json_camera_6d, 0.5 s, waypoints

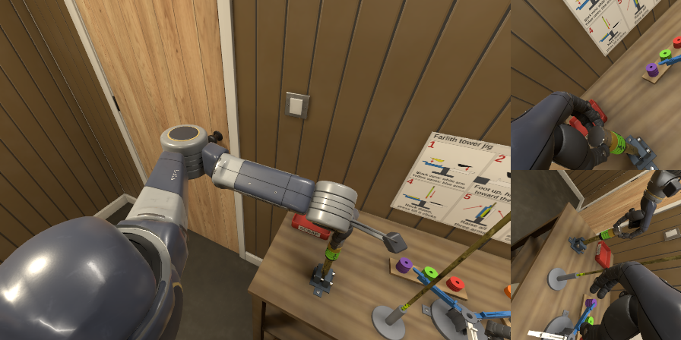R 422 298 345, 26 54 80, -74 -42 52, 43, tips 15 18 124, 23 76 125, 6 76 125, -10 40 66, -22 39 60. L 204 171 540, 0 78 62, -62 49 -61, 24, tips 15 -28 124, 23 -67 125, 5 -67 125, -10 -43 56, -22 -42 51. Base. Camera 692, 0 -78 -63
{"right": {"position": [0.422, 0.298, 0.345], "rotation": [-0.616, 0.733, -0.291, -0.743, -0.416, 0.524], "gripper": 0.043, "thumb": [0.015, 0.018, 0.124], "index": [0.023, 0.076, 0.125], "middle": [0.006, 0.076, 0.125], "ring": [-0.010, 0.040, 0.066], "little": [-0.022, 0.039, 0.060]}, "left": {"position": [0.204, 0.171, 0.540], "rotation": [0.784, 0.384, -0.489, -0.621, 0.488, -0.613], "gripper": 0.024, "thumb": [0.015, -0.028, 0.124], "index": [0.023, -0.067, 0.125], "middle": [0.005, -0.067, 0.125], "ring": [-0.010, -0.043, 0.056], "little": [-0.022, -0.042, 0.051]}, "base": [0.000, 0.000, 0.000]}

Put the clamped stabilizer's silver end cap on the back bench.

{"right": {"position": [0.422, 0.298, 0.345], "rotation": [-0.616, 0.732, -0.291, -0.743, -0.417, 0.523], "gripper": 0.043, "thumb": [0.015, 0.018, 0.125], "index": [0.023, 0.076, 0.125], "middle": [0.006, 0.076, 0.125], "ring": [-0.010, 0.040, 0.066], "little": [-0.021, 0.039, 0.059]}, "left": {"position": [0.203, 0.168, 0.540], "rotation": [0.918, -0.245, 0.311, 0.396, 0.572, -0.718], "gripper": 0.009, "thumb": [0.016, -0.052, 0.116], "index": [0.022, -0.054, 0.121], "middle": [0.006, -0.055, 0.120], "ring": [-0.010, -0.043, 0.056], "little": [-0.021, -0.041, 0.051]}, "base": [0.000, 0.000, 0.000]}
